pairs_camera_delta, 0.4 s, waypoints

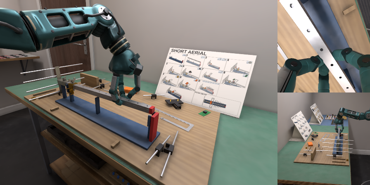R -48 21 462, -5 92 38, -100 -6 3, 8, tips 0 -6 151, 22 13 152, -5 3 151. Base. Camera 315, 5 -92 -38

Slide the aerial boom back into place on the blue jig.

position x=+1 y=+9 z=+3 rotation rx=+0.0 ry=+0.0 rz=+0.1 grip=+12 thumb thumb_x=+0 thumb_y=+23 thumb_z=-16 index index_x=-32 index_y=-18 index_z=-21 middle middle_x=+29 middle_y=-17 middle_z=-26
